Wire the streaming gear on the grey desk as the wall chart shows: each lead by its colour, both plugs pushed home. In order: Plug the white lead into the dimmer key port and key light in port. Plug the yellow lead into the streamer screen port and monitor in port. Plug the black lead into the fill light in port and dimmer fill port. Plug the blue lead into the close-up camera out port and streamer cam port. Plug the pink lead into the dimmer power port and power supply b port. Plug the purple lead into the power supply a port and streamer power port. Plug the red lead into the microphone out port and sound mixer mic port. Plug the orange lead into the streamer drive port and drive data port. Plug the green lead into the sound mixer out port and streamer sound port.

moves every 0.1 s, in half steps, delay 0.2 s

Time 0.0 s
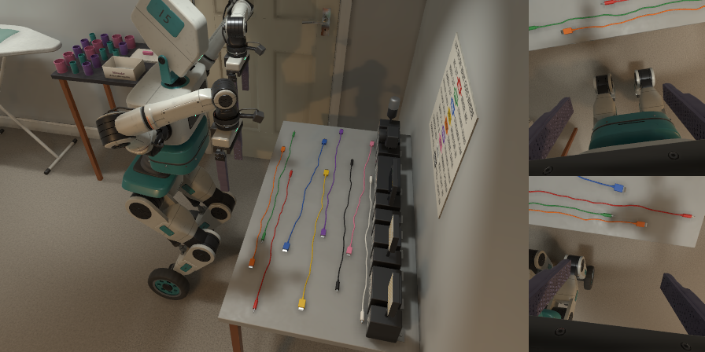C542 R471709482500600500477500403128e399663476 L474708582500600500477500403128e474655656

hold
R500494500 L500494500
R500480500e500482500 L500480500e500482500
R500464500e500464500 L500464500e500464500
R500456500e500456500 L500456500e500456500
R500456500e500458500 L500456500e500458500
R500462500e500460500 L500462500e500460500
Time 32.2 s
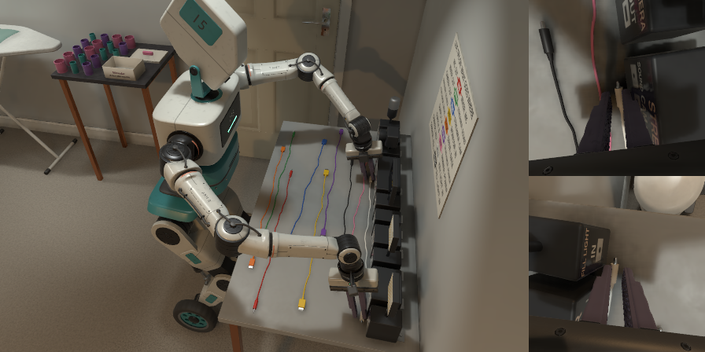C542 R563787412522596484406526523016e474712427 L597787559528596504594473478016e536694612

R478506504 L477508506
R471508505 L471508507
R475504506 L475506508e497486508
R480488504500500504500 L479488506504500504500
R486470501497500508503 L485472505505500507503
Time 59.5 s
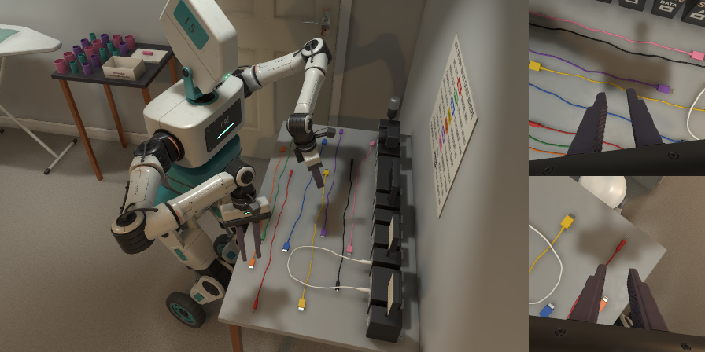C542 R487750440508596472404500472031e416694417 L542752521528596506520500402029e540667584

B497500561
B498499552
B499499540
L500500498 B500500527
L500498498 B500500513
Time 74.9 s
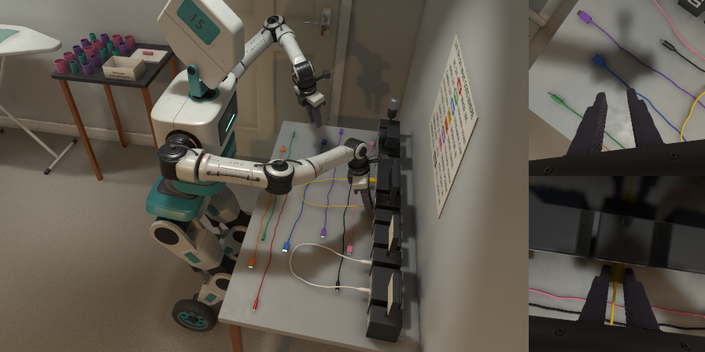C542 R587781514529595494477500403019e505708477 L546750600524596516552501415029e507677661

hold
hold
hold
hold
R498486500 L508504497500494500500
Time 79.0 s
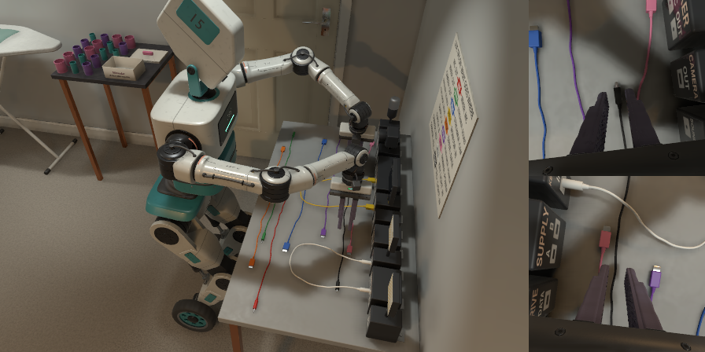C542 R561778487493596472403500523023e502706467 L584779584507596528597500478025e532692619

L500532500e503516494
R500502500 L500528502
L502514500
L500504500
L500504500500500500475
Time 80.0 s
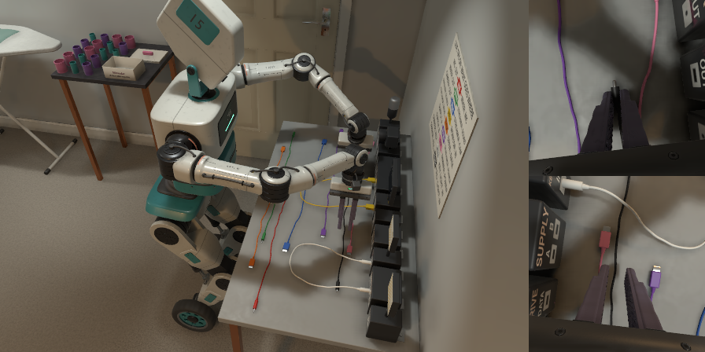C542 R561778487493596472403500523023e502706467 L584789584507596528597500477011e533696617

hold
hold
R502500500 L504484518
L510468539
L513470555
L514484564
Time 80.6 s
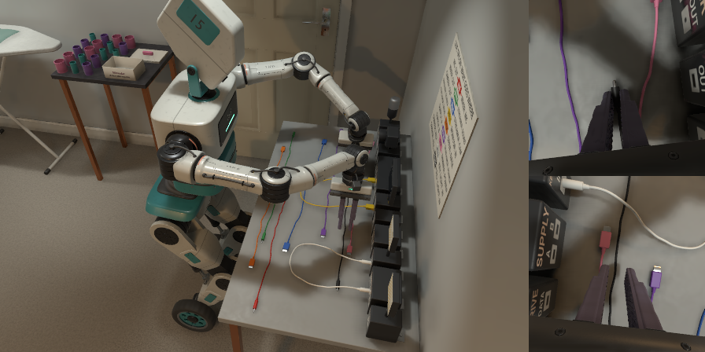C542 R561778487493596472403500523023e502706467 L585787587507596528597500477011e533695618

L516494568502500500500
L515496570
R500500498 L515496570
L517498570
L517498570
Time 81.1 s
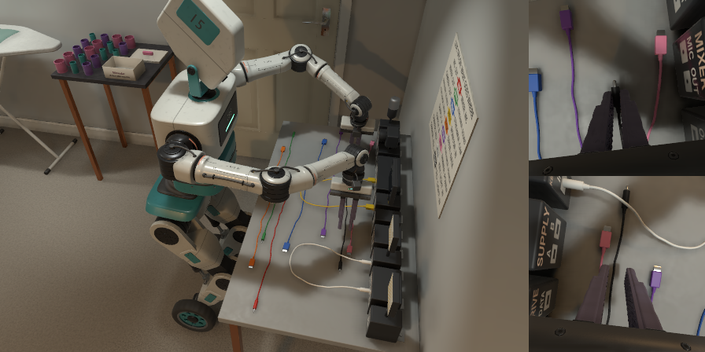C542 R561778487493596472403500523023e502706467 L589783605506596529597500478011e530693629

L515498570
L516498568
L516498568
L514498560
L511498549
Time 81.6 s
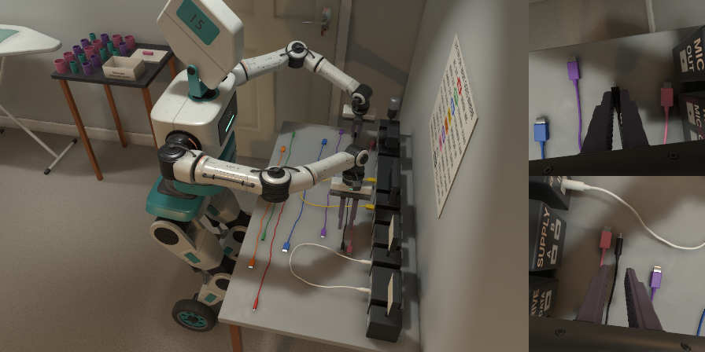C542 R561778487493596472403500523023e502706467 L593783624506596529597500477011e527694638

L505498529
hold
hold
hold
hold
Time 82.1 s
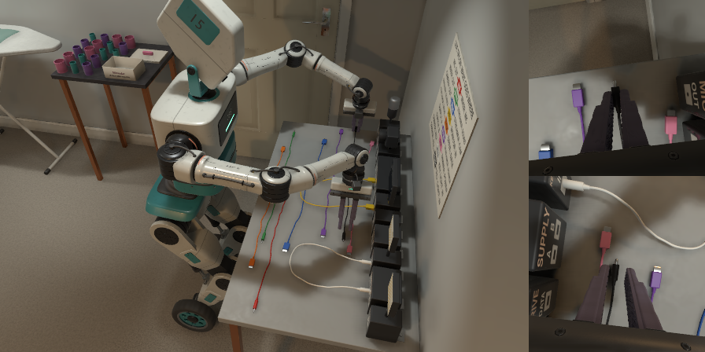C542 R561778487493596472403500523023e502706467 L595782633507596529597500477011e525695642

R502518502
R502534504498500500500
R502540502
R502536502
R500532502
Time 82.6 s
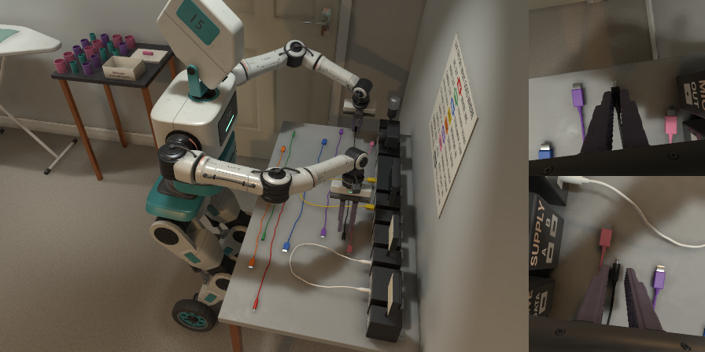C542 R562783488493595471403500523023e502708468 L595782633507595529597500477011e525695642

R500526500
R500516500
hold
R500502500
R500502500500498500477
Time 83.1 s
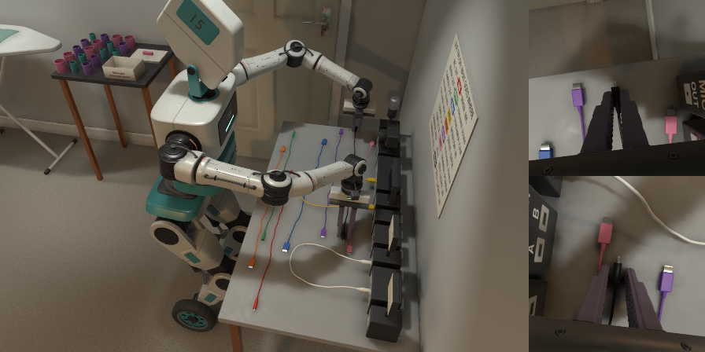C542 R562789488493595471403500523023e503712470 L595782633507595529597500477011e525695642

hold
hold
hold
hold
hold
hold
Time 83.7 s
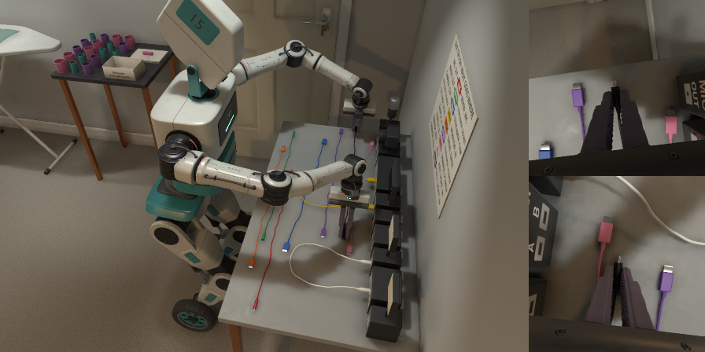C542 R562789488493595471402500522011e503712470 L595782633507596529597500477011e525695642

hold
R501476508500498500500 L495482489498504500500e498484504
R502450518500496500500 L486462481498506500500e491470511
R492434525500494500500 L465450485500508500500
R475432526500492500500 L444452495500510502500
R449436525500490500500 L431454505500512502500e451482568
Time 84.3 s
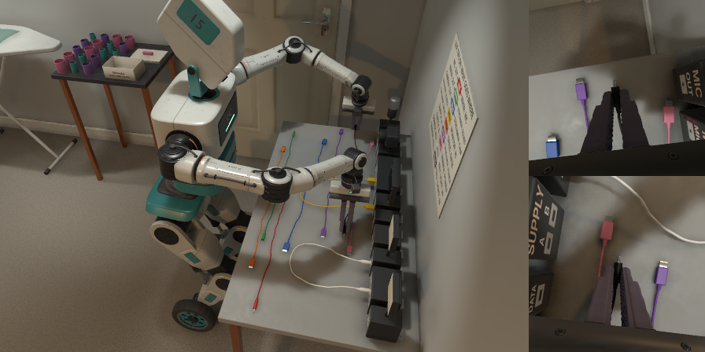C542 R562782491494595471402500520010e503709470 L593777630508596528597499474011e524692644

R425444525500488502500 L425456511500512502500e447496571
R415448526500488502500e482460456 L422456515500510502500e444494565
R413448526500488502500e481440466 L420456514500510502500
R409450525502488504500e480434474 L420458514500510502500
R409450525502490504500e480434482 L420458514500510502500
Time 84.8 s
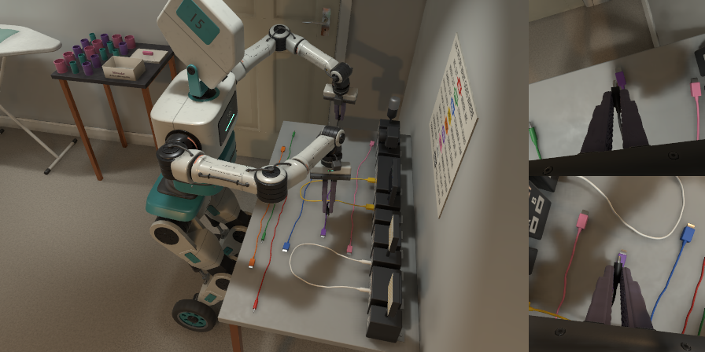C542 R545766498499595470400502509010e499699460 L574764632512596527593499464011e511687661

R409452523500490502500e479436488 L420458514500510502500
R409450523500488502500 L422456515502510502500
R410448515500484504500e475448486 L423456511502510504500
R418450498500482504500e466442481 L424458501500512504500
R442462460500476502500e452464451 L436462474500512502500
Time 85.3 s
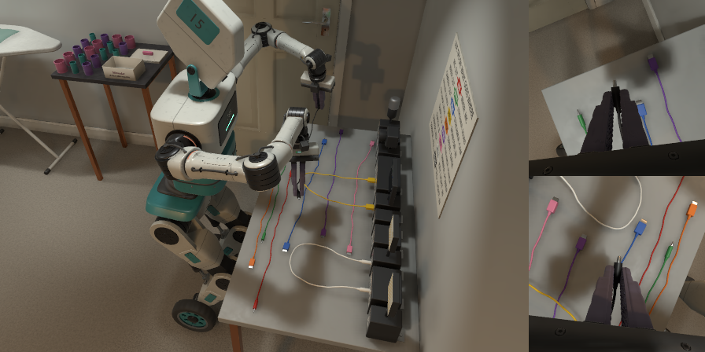C542 R520752505502595470400501496010e494682455 L552752636515596525589498454011e494689675

R469474423500472502500e439494422 L453468445502510502500
R493484401502470504500e428512411 L477478421502506502500e543446466
R506490396500470504500 L495490411500504502500e557438451
R508492394498472502500 L501494410500504502500e562442442
R508492394498472500500 L503494408498504502500e558450437
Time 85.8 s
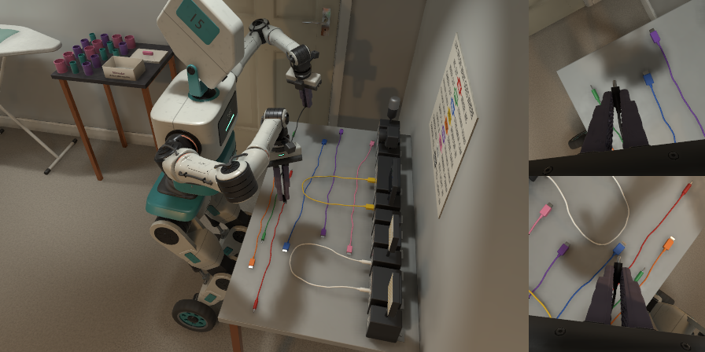C542 R510743487508596473404500471010e479675439 L539744623517595525584499446011e493686675

R508492396498472500500 L503494406498504500500e555454433
R508492396498472500500 L503494408498504500500e551460429
R514498399498470502500 L505494410498506500500e545466426
R520506399496470504500 L505494410e542470422
R529516404493468507500 L505494408498504500500e538474419
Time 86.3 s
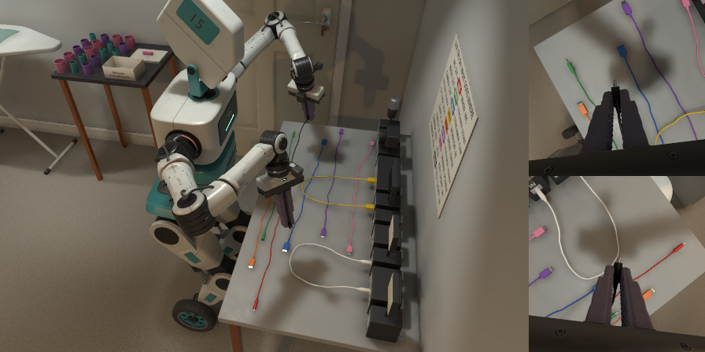C542 R512741458516596475415500447010e454684420 L540742598517596524582500443011e509672656

R537522411491468509500 L505496408498506500500e534480417
R544532420489468509500 L509498410498506500500e530486418
R551540429487470509500 L513502411498506500500e528494418
R556544437483470508500 L515508411498508500500e524498418
R558548443483470508500 L518514413500510500500
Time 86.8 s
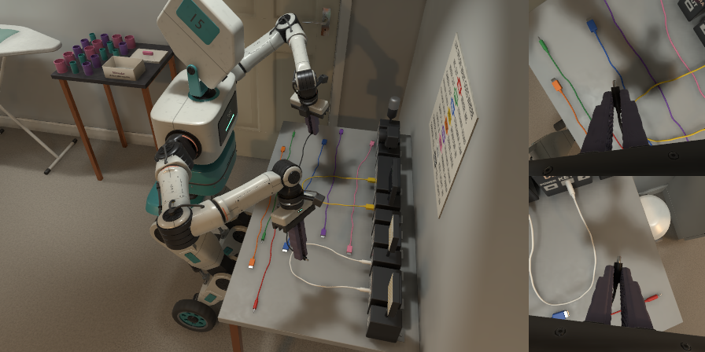C542 R521748434515595474435490425010e444690416 L541741572518596523580500439011e519665633

R557550447483472508500 L522518414500512500500
R559552447481472508500 L526522414498512500500
R561552450481472508500 L532526419498512498500
R561550450481472506500 L536530421498514498500
R559550451482472504500 L536534423498516498500
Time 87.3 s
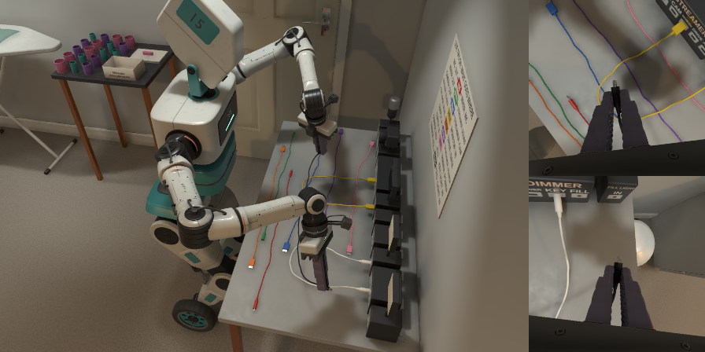C542 R536761417514592463459472413010e454693419 L547746548519596522573501432011e525667609

R558550457484476502500 L537536425498516498500
R553548469488482501500 L537534427498514498500
R546542482492490499500 L535532433498512498500
R537536492 L527524446500510498500
R530530497 L522516464500508498500
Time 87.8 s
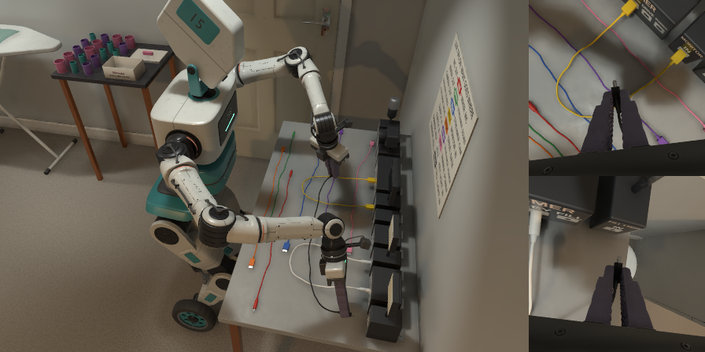C542 R550775405518587454479458412010e465698423 L556755527522596519564500423011e526677589

R518516500500498498500 L514508481
R506504503
L500500500498502500500
hold
L500500502500500500500
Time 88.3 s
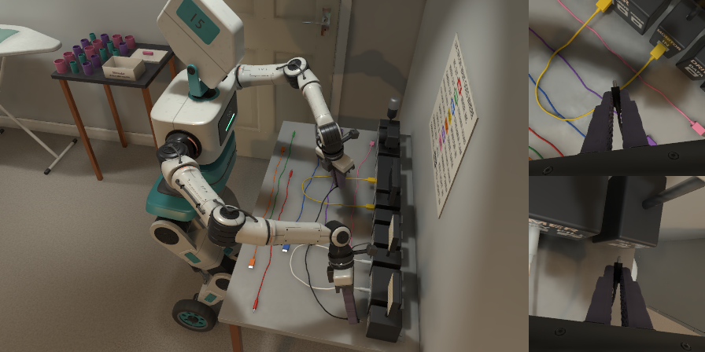C542 R556780404520586454479457412010e471701426 L560758520523596517560500420011e525682580

R502500500
R508502501
R514502503 L500500500
R516502504
R514500499
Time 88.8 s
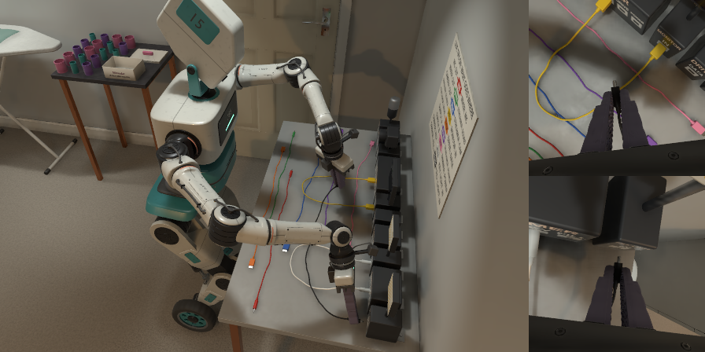C542 R557780404520586454479458412010e471701427 L560758520524596517560499420011e525682581

R512500497
R514500497
R518498496
R523500494498498496500
R529500493
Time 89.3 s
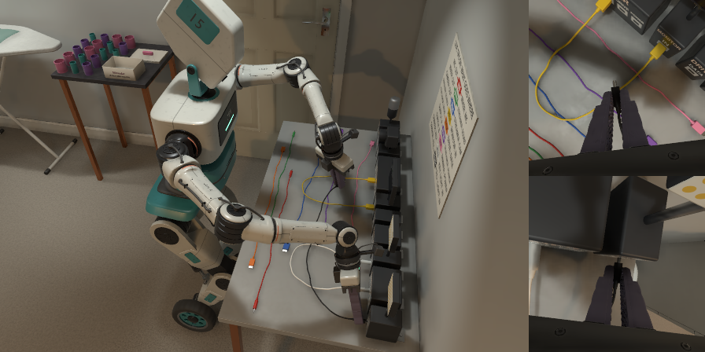C542 R560781404519587454479458412010e475702429 L560758520524596517560499420011e525682580

R533500491499498492500
R527498493
R525498494
R515498495499496494500
R504498498498496496500
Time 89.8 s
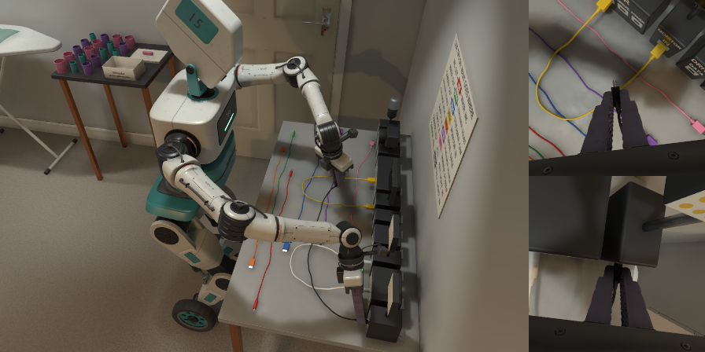C542 R562781403518587454479458412010e477703431 L559758520524596517560499420011e525682580

R500498500498498498500
R498498502
R498498502
hold
R496498502
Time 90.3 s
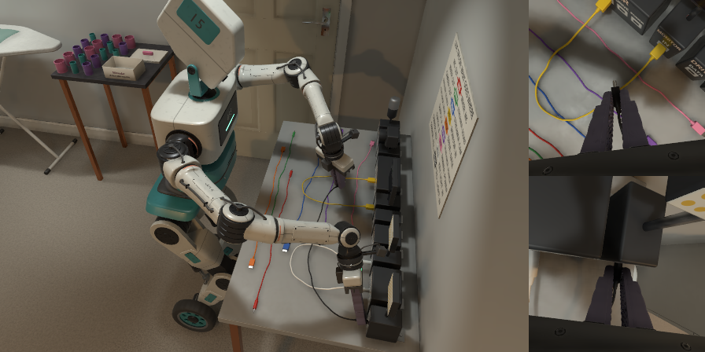C542 R562781403519586454480457412010e476703430 L560758520523596517560500420011e525682581

hold
R498498502
hold
hold
R496498502500502500510
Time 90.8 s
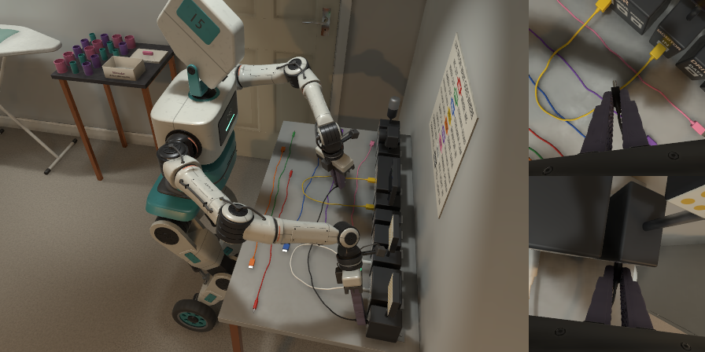C542 R562781403520586454480457412010e476703430 L560758520523596517560499420011e525682581

R496498502500502500508
hold
hold
R500498502
R499476512
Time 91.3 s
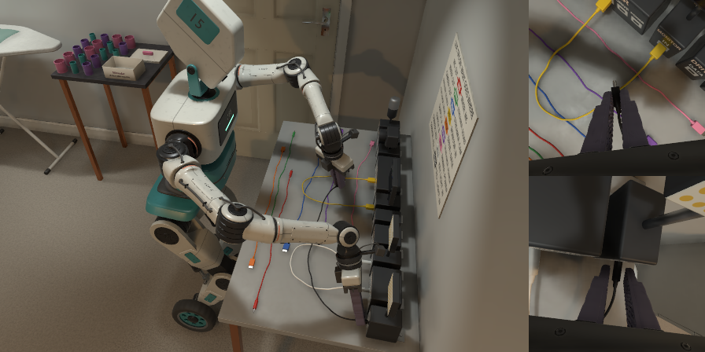C542 R561780404520586453479457412020e476702430 L560758520524596517560499420011e525682581

R493452527502502500500
R473446546506510501500e489464493
R456450560510520499503
R441460569515528495500
R433466572519532494505
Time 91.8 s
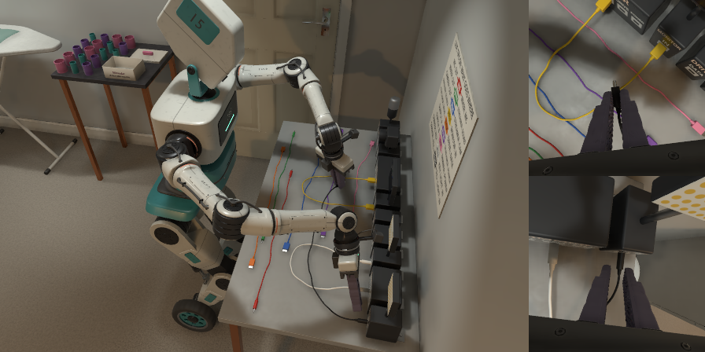C542 R557771411518588455474460412018e474698428 L560758520523596517560500420011e525682580

R431470574519534494500
R431470574517534494500
R429472573517534494500
R429472573517534492504
R431470574515534489500
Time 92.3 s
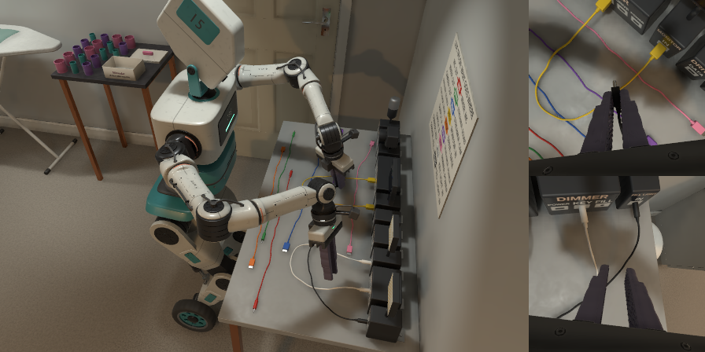C542 R539761431513593464446476419023e465693423 L560758520523596517560500420011e525682581

R431470574515534489500
R431470572515534489500
R435472568513532489500e477486492
R446478557509526491500
R460484542507518495503
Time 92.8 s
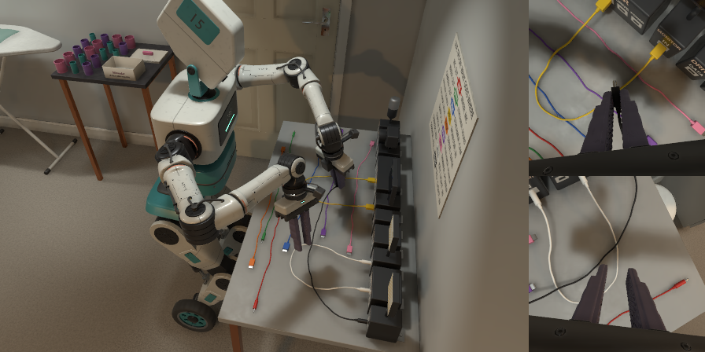C542 R521753451514595473422494438027e456691420 L560758520523596517560500420011e525682581

R480492522504510498500
R493498507
R500502502502502500500
hold
hold
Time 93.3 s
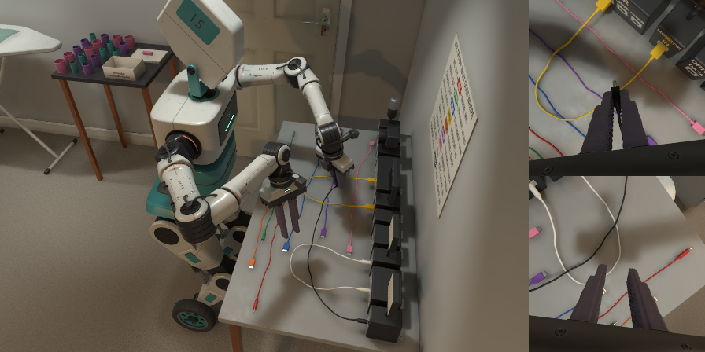C542 R514750459515596475415499447030e454689419 L560758520524596517560499420011e525682581

R500500500
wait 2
B500500498
B500500491
B500500482
B501500473
R498500498 L498500498 B501500464
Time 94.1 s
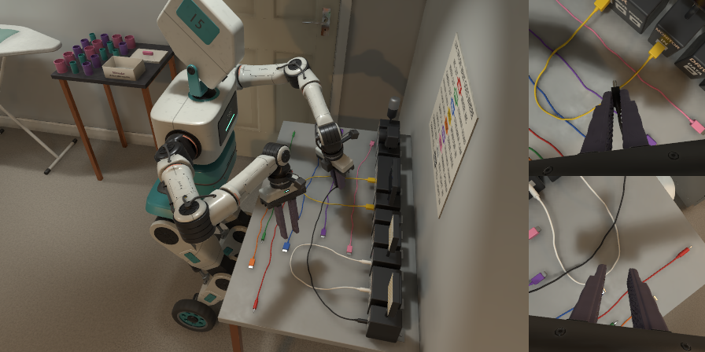C542 R513750458515596475414500449030e453689419 L560758519524596517559499419011e525682580

B501500455
B501500448
L500500498 B501500441
L500500498 B501500435
R498500500 B501500430
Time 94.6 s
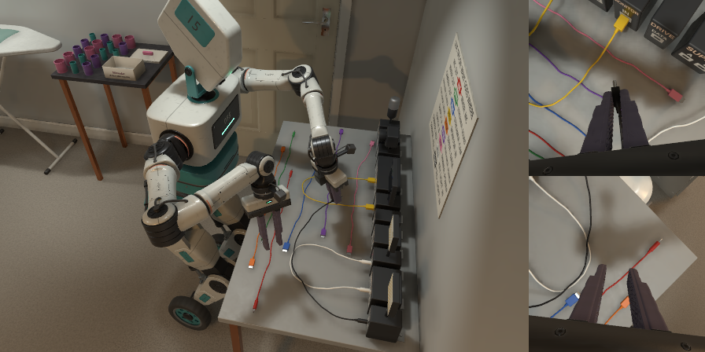C542 R498750447511596473408500462030e433689417 L553758500526596513546500411011e529682565

B501500426
B501500423
B501500421
B501500421
B501500421
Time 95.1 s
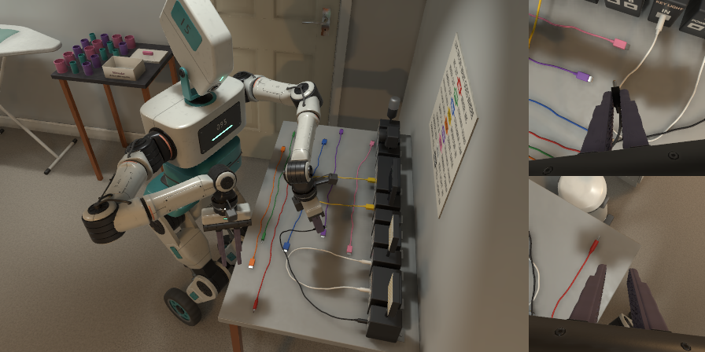C542 R467750432503596471401500488030e396689421 L535758468528596506521500402011e528682537

B502500423
B502500425
B501500429
B501499434
B501499440
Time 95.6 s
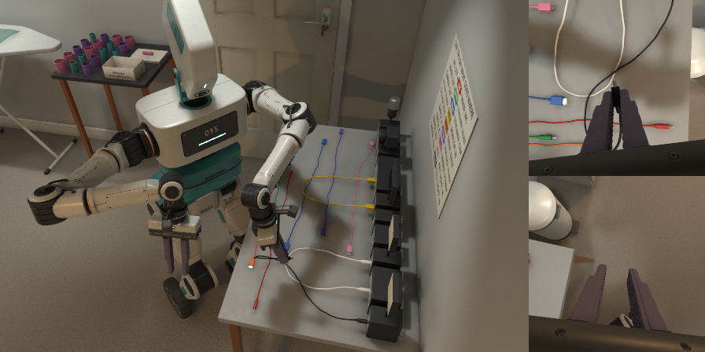C542 R430750426495596471402500518030e359689437 L505758440529596497491500400011e520682508

B501500446
B501501454
B500500462
R502500498 L502500500 B500500470
B500500479
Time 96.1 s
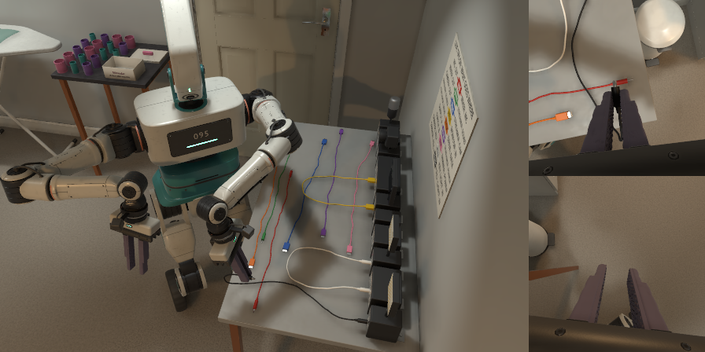C542 R402750429488596473408500540030e336689455 L479758426528596491469500405011e508682489

R502500500 L502500500 B501500489
R502500500 L504500500
L502500500
hold
hold
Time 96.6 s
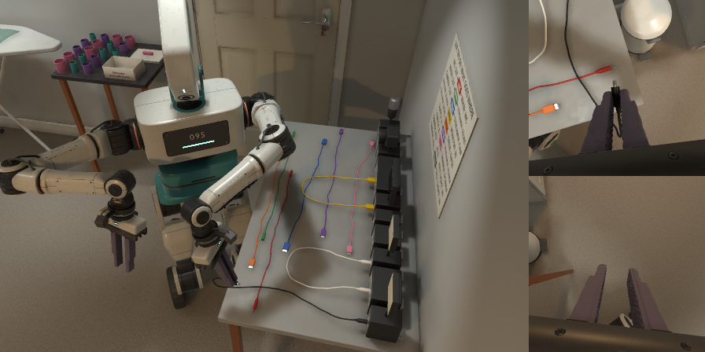C542 R394750431487596474411500546030e330689462 L471758423527596489462499407011e504682484

hold
L528506501500498500500
L558510502
L580514500500496500500
L590516501500494500500
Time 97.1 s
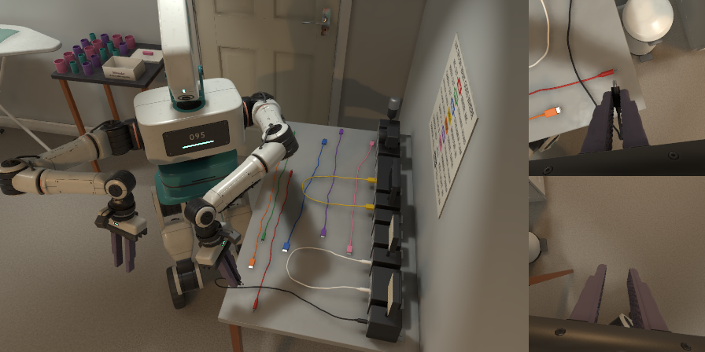C542 R394750431486596474411500546030e330689462 L475759423527596489463499407011e506682484

L594518501502494500500
L596518501502494500500
L596518501500494498500
L596516503500496498500
L596516503500496500500
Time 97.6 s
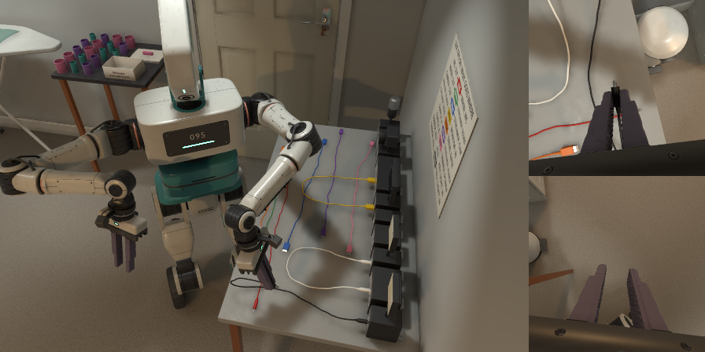C542 R394750431486596474411500546030e330689462 L500764423527596491468500405011e523683489

L596518501500494500500
L596518501500494498500
L594516501500494498500
L595516499498494500500e530506521
L596518501500494500500e528512521
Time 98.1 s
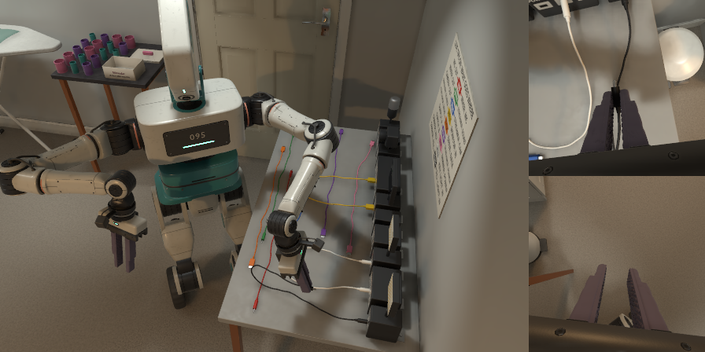C542 R394750431486596474411500546030e330689462 L527768424528596492472500404011e536687495

L592518501e525518516
L586522500500496498500
L573526497
L555532495
L539532494
